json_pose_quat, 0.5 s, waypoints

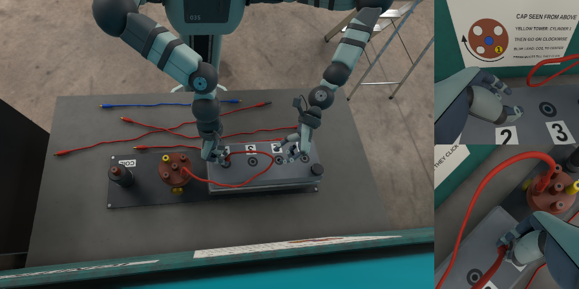R 598 25 168, 32 71 -63, 17 -69 -70, 0, tips -6 31 101, 15 39 104, 6 38 52, -9 36 46. L 588 193 170, 19 -74 -65, -97 -25 1, 15, tips 13 -20 105, 12 -59 105, 5 -36 62, -8 -34 55. Base. Camera 802 -71 829, -37 11 -92, 10 99 7
{"right": {"position": [0.598, 0.025, 0.168], "rotation": [0.392, -0.902, -0.013, -0.181], "gripper": 0.000, "thumb": [-0.006, 0.031, 0.101], "index": [0.015, 0.039, 0.104], "middle": [0.006, 0.038, 0.052], "ring": [-0.009, 0.036, 0.046]}, "left": {"position": [0.588, 0.193, 0.170], "rotation": [0.260, 0.719, -0.554, 0.329], "gripper": 0.015, "thumb": [0.013, -0.020, 0.105], "index": [0.012, -0.059, 0.105], "middle": [0.005, -0.036, 0.062], "ring": [-0.008, -0.034, 0.055]}, "base": [0.000, 0.000, 0.000]}

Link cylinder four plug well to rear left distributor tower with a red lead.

{"right": {"position": [0.598, 0.024, 0.145], "rotation": [0.390, -0.903, -0.013, -0.180], "thumb": [0.015, 0.064, 0.087], "index": [0.020, 0.013, 0.086]}, "left": {"thumb": [0.012, -0.020, 0.105], "index": [0.012, -0.058, 0.105]}}
